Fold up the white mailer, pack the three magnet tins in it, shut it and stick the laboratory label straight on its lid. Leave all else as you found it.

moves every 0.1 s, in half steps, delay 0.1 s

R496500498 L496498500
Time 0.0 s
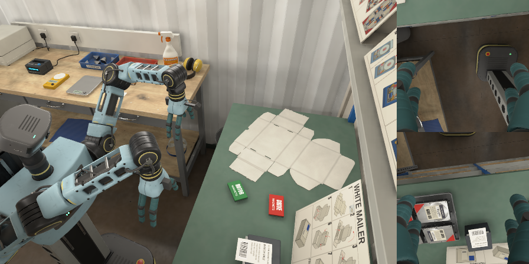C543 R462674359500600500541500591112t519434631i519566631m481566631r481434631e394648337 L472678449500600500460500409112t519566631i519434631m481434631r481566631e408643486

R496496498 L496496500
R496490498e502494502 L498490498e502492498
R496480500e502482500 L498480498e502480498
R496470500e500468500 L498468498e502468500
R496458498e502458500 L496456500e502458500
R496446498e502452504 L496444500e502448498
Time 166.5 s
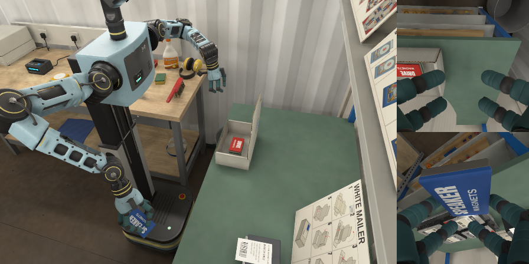C543 R441708360527591469576500565054t518467631i519537631m481514627r481485628e372604383 L516700538525597493529500596036t519526611i519474610m481474611r481526611e469647611

Ri502477496
Ri502477496
R500498504t500515497i502476495m500499500r500501499
R522500528500488500500t500516497i502474495m500497500r500502499
R550502558500474500500i502474495
R573502588500460500500i502474495
R587504602500454500500t500515497i502475495m500501500
R592504606500452500500t500514497i502476495r500499500
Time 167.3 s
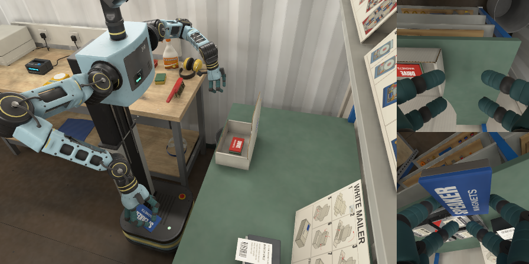C543 R449708369530591473566500575053t518468631i519537631m481511627r481487627e376608380 L516700538525597493529500596036t519526611i519474610m481474611r481526611e469647611

R594504605500452500500t500513498i502478496m500503501r500497501
R594504605500452498500i502478496
R594504607500452498500i502477496
R594504607500450498500t500514497i502476495m500499499r500501499
R594504607502450500500t500515497i502475495r500502499
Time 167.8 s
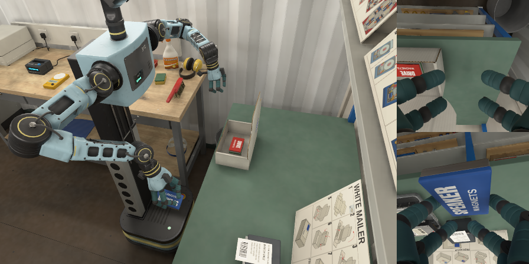C543 R468710389537591484539500592054t518467631i519537631m481514628r481485628e388624373 L516700538525597493529500596036t519526611i519474610m481474611r481526611e469647611

R594504605502452500500i502475495m500498499
R594504605502452500500t500516497i502474495r500502500
R594502607500452498500i502474495e596586508
R594502607500452498500t500515497i502474495r500501500
R592502607500450498500i502475495
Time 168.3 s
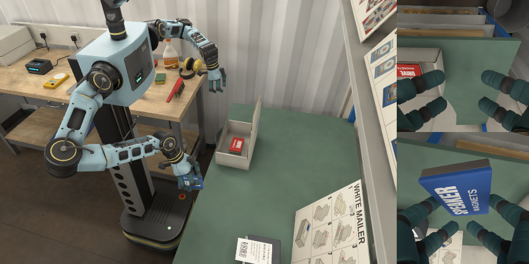C543 R488711410540592498506500600053t518468631i519537631m481512627r481487627e405642373 L516700538525597493529500596036t519526611i519474610m481474611r481526611e468647611

R592504605500450498500t500514497i502476495m500501500r500498500
R588504608502452498500i502477496m500502501
R584504608502452498500t500513498i502478496r500497501
R577502613503452496500t500514497i502476495r500499500
R569502614503452494500t500515497i502475495m500499500r500501500
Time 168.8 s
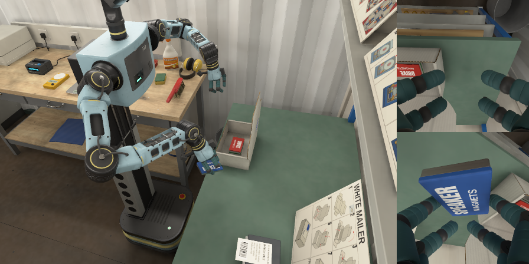C543 R506713431539591511473499596054t518468631i519537631m481514627r481485628e426654381 L516700538525597493529500596036t519526611i519474610m481474611r481526611e468647611

R563502617505452491500i502475495m500498499r500502499
R557502618505452491500i502475495
R555504620505450491500i502475495
R553502620507452491500i502475495m500501500
R555502618507452491500t500514497i502476495
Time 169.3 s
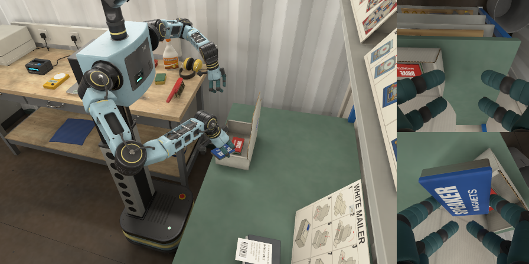C543 R520714455537589527443499582053t518468631i519537631m481512627r481487627e442659393 L516700538525597493529500596036t519526611i519474610m481474611r481526611e468647611

R553504618507452491500i502476495r500499500
R553504616507452491500t500515497i502475495m500499500
R551508615507454493500i502474495r500501500
R544522595505462493500i502474495m500498500
R533544572503470494500i502474495
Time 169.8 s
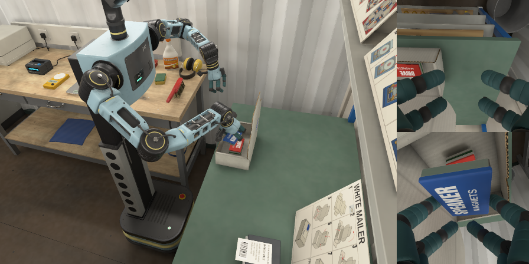C543 R531715478529586542419499558053t518468631i519537631m481512627r481486627e456661410 L516700539525597493529500596036t519526611i519474610m481474611r481526611e468646611

R520566544i502475495m500500501
R506580519t500514497i502476495m500501500r500499500
R500584504i503477496m500502501r500498501
R498582496t500511498i502480497
R497562494t500505499i501492499m500501500r500499500
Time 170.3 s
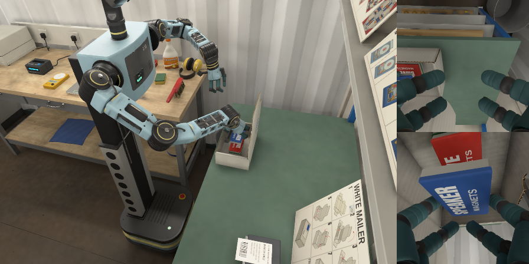C543 R535730487526585546413500549054t518468631i519538631m481513628r481486627e458665421 L516700538525597493529500596036t519526611i519474610m481474611r481526611e468647611

Rt500499500i500501500m500499500r500501500
R495516495t500497500i500503500m500502500r500499500
R496504497500500500500t500495500i500504500m500504500r500496500
Rt500486500i500514500m500526503r500476503
Rt500488500i500512500m500528503r500473503
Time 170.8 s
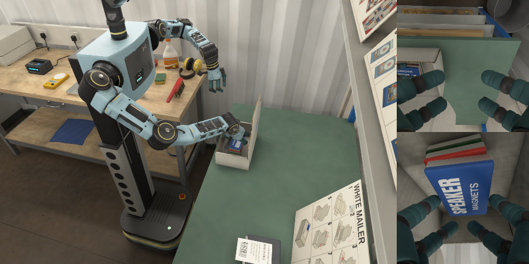C543 R535735486526585546413500550061t518463631i519541631m481515628r481484628e457667423 L516700539525597493529500596036t519526611i519474610m481474611r481526611e468647611

Rt500494500i500506500m500524503r500476503
Ri500497500m500514501r500486501
Ri500494499m500507500
hold
Rr500498500
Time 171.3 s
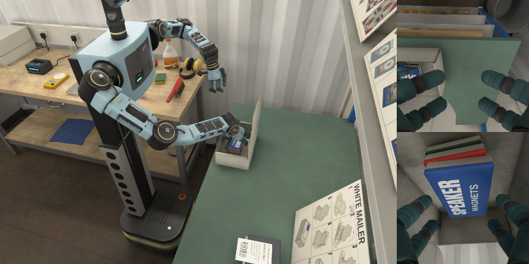C543 R535735486526585546413500549075t518455631i519546631m481543631r481457631e457667423 L516700539525597493529500596036t519526611i519474610m481474611r481526611e468647611

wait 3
R498498498
R498498496
hold
R498498496
hold
hold
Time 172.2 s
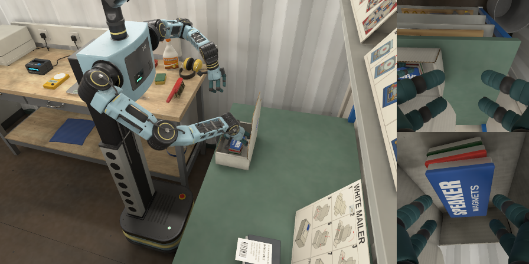C543 R535735486526585546413500549073t518455631i519544631m481544631r481456631e457667422 L516700539525597493529500596036t519526611i519474610m481474611r481526611e468647611

Lt500501502i500499502m500499502r500501502
Lt500508510i500492510m500492510r500508510
Lt500521517i500478518m500478518r500522518
Lt500533518i500471519m500471519r500529519
Lt500528511i500469512m500469512r500531512
hold
Lt500508500i500487500m500488500r500512500
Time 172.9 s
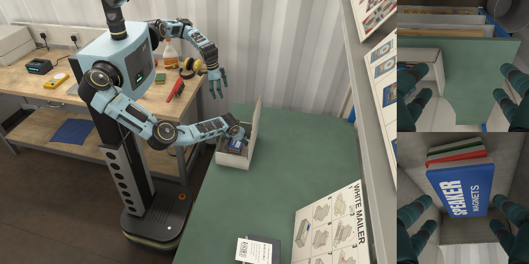C543 R535735486526585546413500549073t518455631i519544631m481544631r481456631e457667422 L516700539525597493529500596106t518562632i519439631m481439632r481561632e468647611

hold
Li500498500
R498486498 L503496496500506498500t500496500i500505500m500504500r500496500
R498456498 L517490490500518496500
R498420496t500502500i500497500m500497500r500503500e510472465 L530484482499532492500t500490500i500510500m500505500r500490500
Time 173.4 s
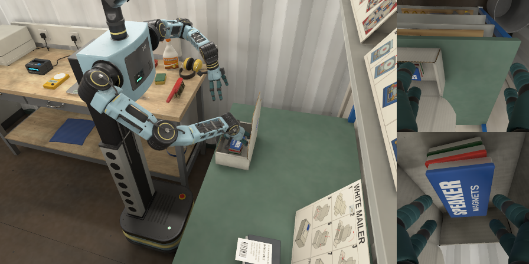C543 R535734486526585546413500550073t518455631i519544631m481544631r481456631e457666422 L516700538525597492531500595111t518564632i519436631m481437631r481563631e469647611

R497388494500502500500t500505500i500491500m500491500r500508500e512460454 L539480477497542490500t500496500i500505500m500505500r500496500
R497368490500508500500i500494500m500495500r500505500 L543478474497546490500t500489500i500511500m500512500r500489500
R496358482500518500500t500505500i500496500m500496500r500504500 L545478476497546490500t500498500i500505501m500506501r500497501
R497356472498530502500t500512500i500495500m500495500r500505500 L545478476497546488500i500502500m500501500r500500499
R496356464498538502500i500495500 L545478476497546488500t500491499i500504499m500509499r500491499
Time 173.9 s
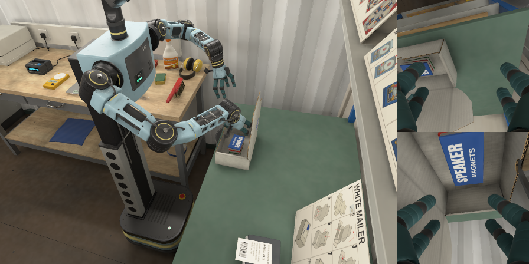C543 R535712484529585544416500555061t518461631i519538631m481538631r481461631e459658411 L525697534526595483556499583090t519553632i519447632m481447632r481554632e471649609

R497356460498544502500t500512500i500488500m500488500r500512500 L545478474497548488500i500510499m500510499r500491499
R497356458498546502500t500511500i500488500m500488500r500512500 L545478474497548488500t500490499i500511499m500510499r500489499
R499358458498546502500t500512500i500488500m500488500r500512500 L545478474497548488500t500488500i500512500m500511500r500489500
R501364460496544502500t500511500i500488500m500488500r500512500 L545478476497546488500t500488500i500513500m500512500r500488500
R508376465494536503500t500511500i500488500m500488500r500513500 L545478476497546488500t500488500i500513500m500512500r500488500
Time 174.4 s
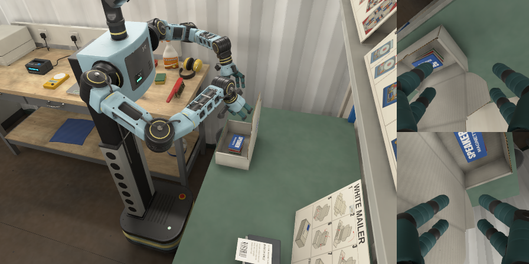C543 R535681476540586531438500579025t518481631i519522631m481523631r481477631e460648405 L535692528525592471581496558060t519537631i519461631m481460631r481540631e475652605

R519398475492522501500t500506500i500489500m500489500r500512500 L545478474497546488500i500512500m500512500r500488500
R533424486488506499500t500506500i500495500m500494500r500506500 L547478474499546488500t500489500i500512500m500512500r500488500
R548452498484488498500i500495500m500494500r500505500 L547480474499546488500t500495500i500505500m500507500r500490500
R560474509478474499500t500503499i500497499m500496499r500504499 L547484474502546488500t500495500i500505500m500505500r500495500
R566490516475464497500t500508496i500487495m500487494r500514494 L547492474508542487500t500495500i500505500m500505500r500495500
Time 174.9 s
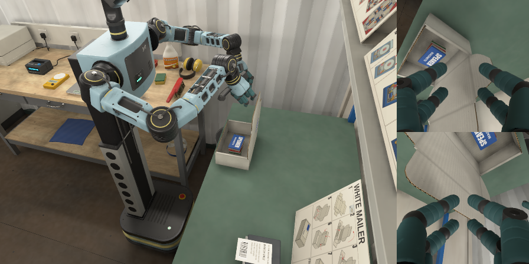C543 R541667473542588523442506581007t518490631i519513631m481512631r481488631e466638410 L544689524522590463594491532035t519526631i519474631m481474631r481525631e482654599

R561498517477464497500t500502499i500498499m500497499r500503499 L549500474514540486500t500498499i500504499m500504499r500497499
R540500511t500506498i500493497m500492497r500508497 L549508472520536485500t500498500i500502500m500502500r500498500
R519500504492486497500t500506498i500492496m500491496r500509496 L549514470526534485500
Rt500507497i500489496m500489495r500511495 L548518468530532482500
R498498498t500496502i500502502m500503502r500497502 L543518471530528484500
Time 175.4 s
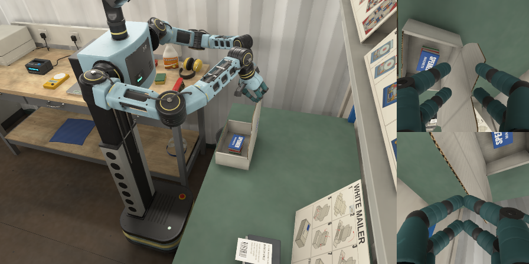C543 R551667475538590520429515568000t518495629i519507629m481506629r481494629e470634418 L555690518520593469598479502029t519522631i519477631m481477631r481522631e490656587

Rr500496502 L528512480
Ri500503502m500504502
Rm500502501
L498498500502500498500
hold
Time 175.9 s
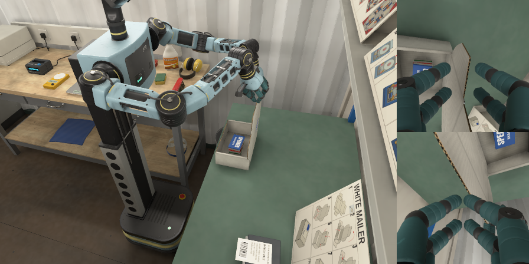C543 R551667475539590520428516568002t518491631i519509631m481509631r481491631e470634418 L559692516522594476597475492028t519522631i519477631m481477631r481522631e494655582

hold
hold
hold
L498500498
hold
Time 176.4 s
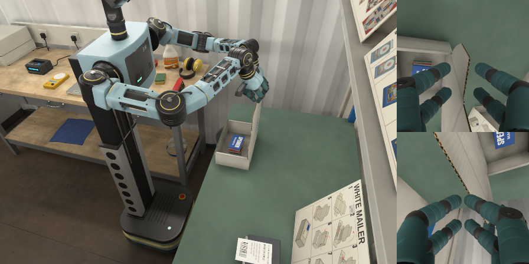C543 R551667475539590520428516568002t518491631i519509631m481510631r481491631e470634418 L559692516523594476596475492028t519522631i519477631m481477631r481522631e494655582

R496498497
L496498497
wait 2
L498498498
R498500498t500504500i500496500m500496500r500504500 L498500498t500499500i500501500m500502500r500499500
R500506498t500505500i500495500m500495500r500505500 L503512496500502500500t500497499i500505499m500505499r500495499
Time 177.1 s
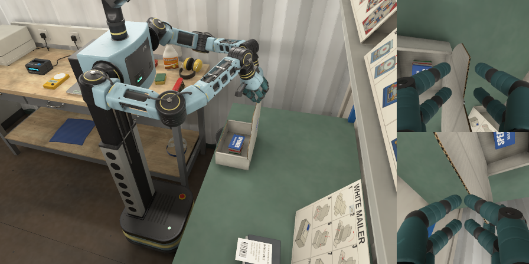C543 R551667475539590520428516568001t518491631i519509631m481509631r481491631e470634418 L559692515523594476596475492028t519522631i519478631m481477631r481522631e494656582

R502514498t500502499i500498499m500498499r500502499 L511530489500504502500t500498500i500502500m500502500r500498500
R501520496t500509496i500486494m500486494r500513494 L518554482500502502500i500503499m500503499r500497499
R503522494500502500500t500507497i500489495m500489495r500511495 L519570477i500501500m500501500r500499500
R501520494t500508496i500487494m500487494r500512494 L514560482500496500500t500496500i500504500m500504500r500496500
R500516496t500503499i500495498m500495498r500505498 Li500503501
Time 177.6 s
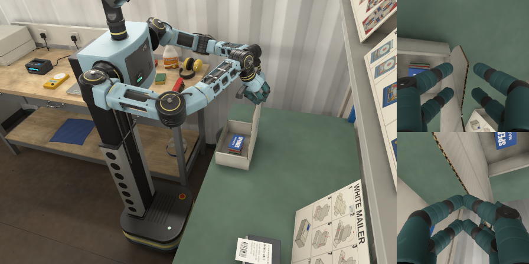C543 R552670475539590520429516568000t518495631i519506631m481506631r481494631e470636418 L562701513521595476597476491023t519520631i519481630m481481630r481519631e494658578

R498514498 L499514494500494498500t500496500i500503500m500504500r500496500
R494514499t500503499i500496498m500496498r500504498 Lt500499500i500501500m500501500r500499500
R486516502 Lt500496499i500506498m500506498r500494498
R474520503t500503498e494506485 Lt500493497i500511496m500510496r500490496
R467524506i500498499e492510481 Lt500492497i500512495m500512495r500488495
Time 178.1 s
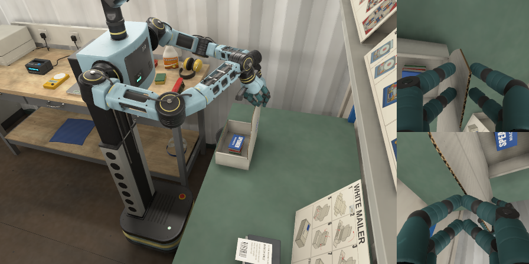C543 R551671475539590519429516569000t518493631i519504629m481506631r481494631e470636418 L562704512522595476597476494012t519515630i519486630m481485630r481514630e494659577

R461528507i500499500 Lt500494498i500509497m500511496r500491497
R455538508 Lm500511496
R449548510t500503499i500500501m500496498r500504498 Lm500511496
R447562511 Lm500509497
R449568512t500505498i500495498m500493497r500507497 Lt500498500i500501500m500506498r500498499
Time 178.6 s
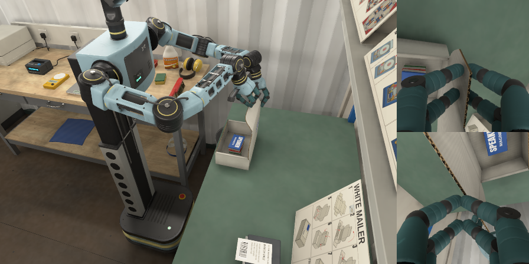C543 R542676478539590519429516569000t518493631i519505629m481506631r481494631e467640413 L563704512522595476597476494000t519510629i519494627m481489629r481506628e494659577

R457576509t501505498m500492496r500508496 Lt500499500i500499501m500503499r500499500
R467578508i500493498r500508497 Lt500500501i500498501m500501500r500501500
R482576504t501505499i500491497r500508497 Lt500501501i500496502m500499501r500502501
R494574499m500492497 Lt500502501i500496502m500499501r500503502
R507568495t500505499 Li500495502m500499500r500505502
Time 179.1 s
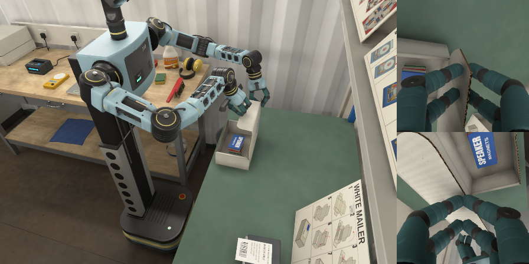C543 R536690480539590519429516569000t518494630i519506631m481506630r481494631e464647412 L563704512522595476597476494004t519512630i519492629m481488630r481508628e494659577

R515558492t500506498i500490496m500490496r500510496 Lt500502500i500496501m500499500
R507518495t500507497i500488495m500488495r500511495 Lr500504501
R492468499t500508497i500487494m500488494r500512494 Li500497501
R484422504t500505498i500490496m500491496r500509496 Lm500499501r500503501
R486394502t500500499i500497498m500497498r500503498 Lr500502501
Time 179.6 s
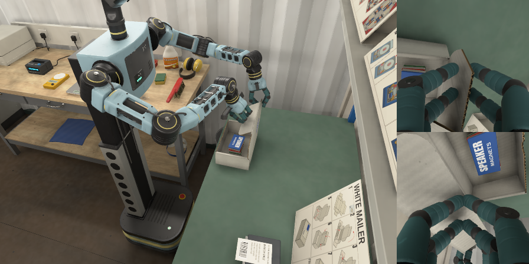C543 R537695479539590519429516569000t518495630i519507631m481506631r481494631e464648412 L563704512522595476597476494011t519514631i519487630m481486630r481513630e494659577

R495394489500498500500t500492501i500506500m500507500r500494500 Lt500500501
R504402469498496502500t500494500i500504500m500505500r500495500
R506434435496492502500t500491500i500509500m500509500r500491500
R504468403493488505500t500496500i500504500m500504500r500495500
R501494377491486507500t500494500i500507500m500507500r500493500
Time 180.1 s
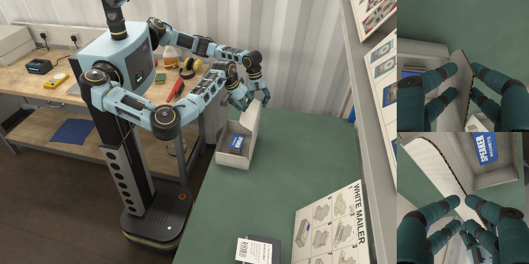C543 R537677474538591519427516567009t518487631i519513631m481512631r481488631e464641407 L563704512522595476597476494012t519514632i519486631m481485631r481514631e494659577

R497510365491484507500
R496522370489484505500t500494500i500506500m500506500r500494500
R495538378484484504500e464498450
R491564398478486503500t500495500i500505500m500505500r500495500
R490586419472488501500
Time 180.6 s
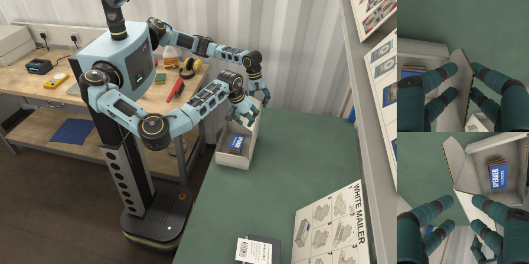C543 R537681449532593516420518557024t518480631i519520631m481519631r481480631e456640396 L563704512522595477597476494012t519514632i519486631m481485631r481514631e494659577

R490578449476490501500
R492550471
hold
hold
R496500500
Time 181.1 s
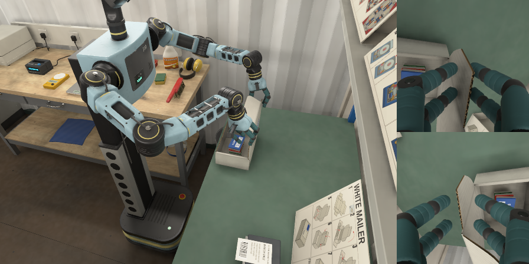C543 R536692440531595506417524550029t518477631i519523631m481522631r481478631e454643395 L563704512522595477597476494012t519514632i519486631m481485631r481514631e494659577

hold
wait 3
R498498502 L498498502
hold
hold
hold
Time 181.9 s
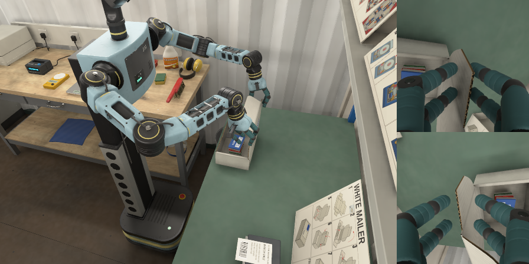C543 R536692440531595506417524550029t518477631i519523631m481522631r481478631e454643395 L563704512522595477597476494012t519514632i519486631m481485631r481514631e494659577

hold
R502518502500502498500t500501500i500497499m500497500r500502500 L496498500
R508538503500504498500t500506498i500489497m500489497r500510497 L494498501500498500500
R517560504500506500500t500504500i500496500m500496500r500504500 L494498501500496500500
R521568505502508500500t500504500i500494499m500494499r500506499 L494500501500492500500
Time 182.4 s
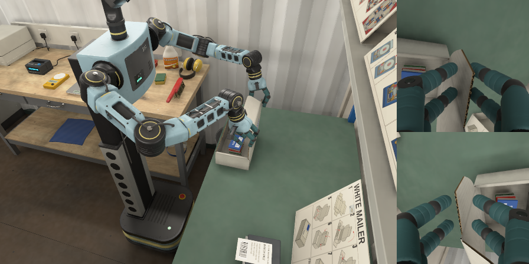C543 R538698441531595506418524552019t518481630i519516630m481516630r481483630e455645396 L563704512523595477597476495012t519514632i519486631m481485631r481514631e494659577

R513554506504520501500t500510497i500485494m500485494r500515494 L492500499499480504500
R499532506506532501500t501500500i500499500m500499500r500500501 L488500499497468506500
R489512507508542503500t500506498i500491497m500491497r500509497 L484498500495458511500t500500499
R485504506511548505500t500512495i500485493m500484493r500515493 L482498500493454511500
R487502508511548505500t500521490i500473483m500472483r500528483 L482498500493452511500
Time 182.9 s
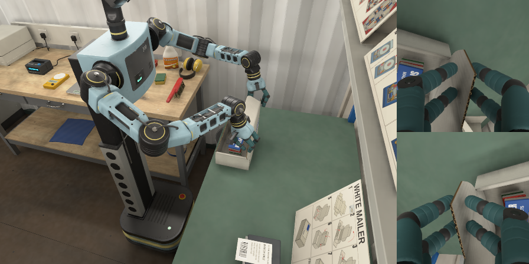C543 R538704442530595503432519571000t518488628i519503626m481510628r481495626e456648399 L561704512523595480596481518014t519516631i519486631m481485631r481514631e493660577

R487500508513550504500i500477486m500472483r500522486 L482498500493452511500t500498499
R487500508512550502500t500514493i500485491m500474485r500517490 L482500498493452511500
R487500508512550502500t500512495i500488494m500478488r500515492 L481500496491452509500t500497499
R487500510514550502500t500511495i500490494m500479489r500513492 L479498497489452509500
R487500510514550500500t500510496i500491495m500480490r500512493 L481498494489452509500t500496499
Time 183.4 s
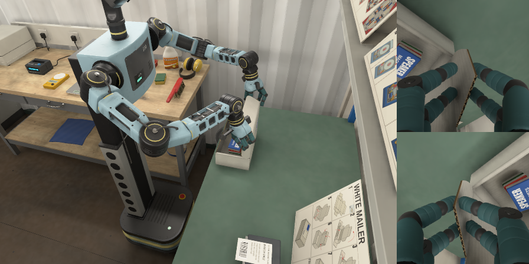C543 R535704444529596501458511590000t518489628i519502625m481510629r481496626e456650400 L557704513523596481586489550014t518516631i519486631m481484632r481514631e492662577

R487500512516550500500t500509496i500492495m500481490r500510494 L481500492489452507500m500502499
R487500512514550498500t500508497i500493497m500482491r500509495e498506502 L483500492489452507500
R489500511514550498500i500494497m500482491r500508496 L483500492487450506500m500503499
R490500513514550496500t500507498r500507496 L483500490487450506500t500496499
R492500513516550496500m500481490 L482500488487452506500
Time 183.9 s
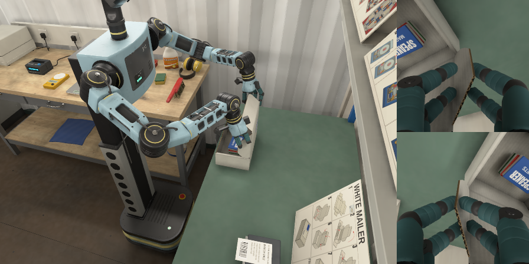C543 R534704447530595500490503599000t518488628i519503625m481511629r481496627e455652401 L554704511524595481565498576012t518515631i519486631m481484632r481514631e490665577

R492500513515550494500i500495498r500506497 L482498488486452504500m500504499
R494500515513550492500t500507498i500496499m500483491 L484498488486452502500t501497500
R494500515513550492500t500506498i500497499r500505497 L484498486486452502500m500505499
R496500515513550490500m500484492 L486500486486452500500
R496500515513550490500t501505498i500497499m500486493r500503498 L486500486486452500500m500505498
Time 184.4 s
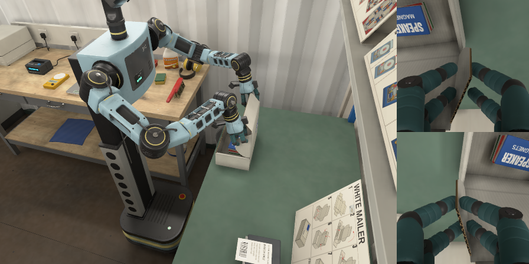C543 R533704450534594498524493597000t518488629i519503626m481511629r481496627e455655403 L552704509529594481537507593011t519514631i519486631m481484632r481514631e487668576

R498500516511550489500i500498499 L486500484486452500500m500506498
R498500516511550489500t501504499i500499500r500502499 L488498483488450498500
R500500516509550489500t500504499 L490498483488450498500t500498499
R500500516509550489500i500497499m500484492r500503499 L490498481487450496500t499498499m500507497
R500500516507550489500 L490498481487450496500
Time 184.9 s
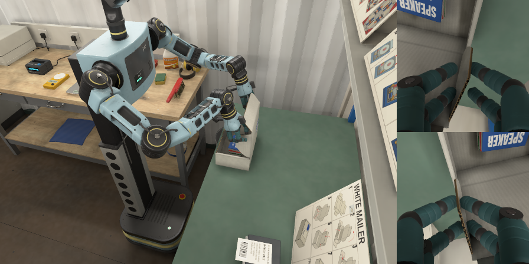C543 R533704453538592493551486585000t518488629i519504626m481511629r481495627e455658406 L550704506535592483508515599012t519514631i519486631m481484632r481514631e485672574

R500500516507544489500t500503499i500497499m500488494r500502499 L490498483489456495500t499500499i500498500m500505497r500502500
R499500508503520494500t500501500i500499500m500496499r500501500 L495498491494482497500t500500499
R496498499500490500500t500499500i500501500m500501500r500499500 L498498500500510498500t500502499i500496500m500503497r500504500
R495498491497468504500t500498500i500502500m500502500r500498500 L501498508504534501500
R494498487495456507500t500500499i500501500m500500499r500500499 L501498512508544501500t500503500i500496500m500500499r500503500
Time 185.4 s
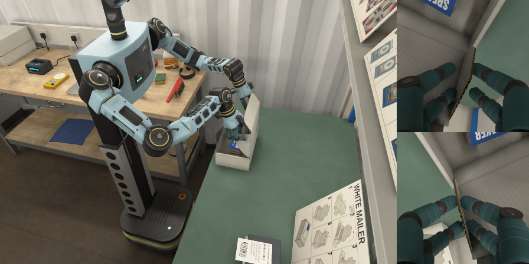C543 R533704454540591491556483581003t518486629i519505627m481512630r481494627e455660408 L550704505537591483503517598019t518518631i519482631m481485629r481518631e484673573

R494498487495452507500t500498500i500502500m500502500r500498500 L504498514508548503500m500499500r500502500
R496498486495450507500t500497500i500504500m500504500r500497500 L504498514508550503500t500503500i500497500m500496500r500503500
R496498484493450507500t500496500r500496500 L504496514510550503500m500495501
R496496484493450507500t500496500i500507501m500505500r500493500 L504496514510550501500t501503500i500498500m500494502r500503500
R496496484491450507500t500494502i500509503m500505501r500489503 L504496514510548501500
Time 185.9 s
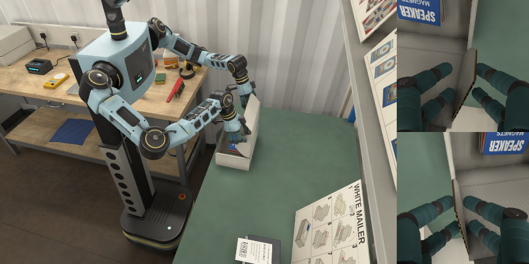C543 R533704452537593500529489595011t518482629i519509627m481516630r481490627e454657403 L551704507530593478532512594026t518522631i519479631m481481630r481521631e486669577

R496494484491452507500t500493502i500511503m500505501r500490503 L506494513512548501500t501502500i500498500m500496501
R494486483491452505500t500493502i500509503m500505501r500492503 L504486516512548499500i500499500m500498500r500501500
R490474483491456505500t501494501i500507502m500504501r500495502e502472482 L502472518512546499500i500499500m500498500r500501500
R488452481495464507500t500499500i500505501r500496501 L499454522508536501500t499500500i500499500
R485438478499476508500t500499500i500505501m500503501r500496501 L499438524505524505500t499501500i500498500m500498500r500502500
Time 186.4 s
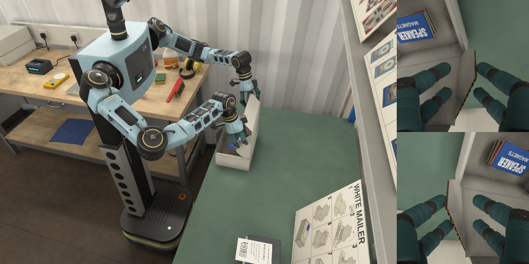C543 R532701449532595505498496600032t519473631i519521631m481522631r481479631e453653399 L552700511523594477560505580030t519524631i519477631m481477631r481523631e489665579

R495438474510494513500t500502500 L509440523500506516500i500498500m500498500r500502500
R504450471520510518500t500501500i500504500m500504500r500496500 L521450520493490525500t500502500i500497500m500497500r500504500
R514462468527522521500i500503500 L530462516490478531500r500503500
R518470468531528522500t500498500i500504500m500504500r500496500 L534468514488470536500t500503500i500496500m500496500r500504500
R520472465531532522500 L534470514486468536500m500497500
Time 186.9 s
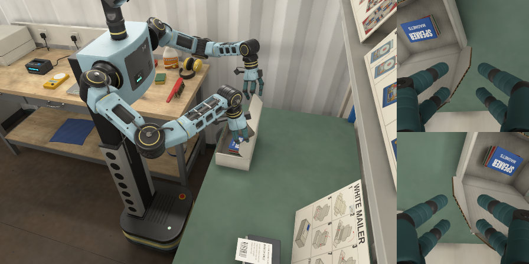C543 R533691443522596516504483598036t519474631i519526631m481526631r481474631e454649397 L556691515509596474554517582036t518526631i519474631m481474631r481526631e494660576

R518472466531534522500t500496500i500504500m500505500r500496500 L532470514486468536500t500504500i500496500m500496500r500503500
R518472468531534522500m500503500 L530472514486468536500
R516474470533532520500t500495500i500505500m500505500r500495500 L530474514486468536500t500505500i500495500m500495500r500505500
R517480474532528518500 L527480509484470534500
R516490480534524514500t500495500i500506500m500505500r500494500 L523488503480474531500t500505500i500494500m500494500r500506500
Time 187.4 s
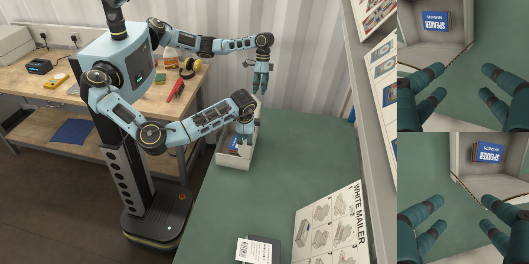C543 R537686437513593535531463588048t519468631i519532631m481532631r481468631e456647399 L563686517490593464526538589048t518532631i519468631m481468631r481532631e500654568

R515502490535520508500t500495500i500506500m500506500r500494500 L516502496475480527500t500505500i500494500m500494500r500506500
R514516500539516503500t500495500i500506500m500506500r500494500 L509514491470486522500t500505500i500494500m500494500r500506500
R511528511540510497500t500492500i500508500m500508500r500492500 L502526484466490518500t500508500i500492500m500492500r500508500
R510538517541508493500t500495500i500505500m500505500r500495500 L497536478462492515500t500505500i500495500m500495500r500506500
R509542521543506489500t500491500i500510500m500510500r500490500 L495544474460494515500t500509500i500490500m500490500r500510500
